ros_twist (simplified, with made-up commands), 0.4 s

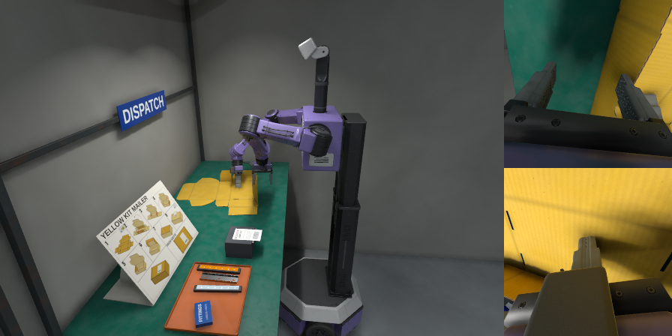R 498 -125 16, -4 34 -94, 39 -86 -33, 0. L 342 -67 76, 1 -12 -99, 99 10 0, 84. Base. Camera 163 1462 797, 14 -91 -38, -99 -14 -3

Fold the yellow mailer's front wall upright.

right_twist: {linear: {x: 0.000, y: 0.000, z: 0.000}, angular: {x: 0.00, y: 0.00, z: 0.00}}
right_gripper: {position: 0.005}
left_twist: {linear: {x: 0.043, y: 0.001, z: 0.015}, angular: {x: 0.19, y: 0.02, z: 0.08}}
left_gripper: {position: 0.084}
cmd_vel: {linear: {x: 0.000, y: 0.000}, angular: {z: 0.000}}
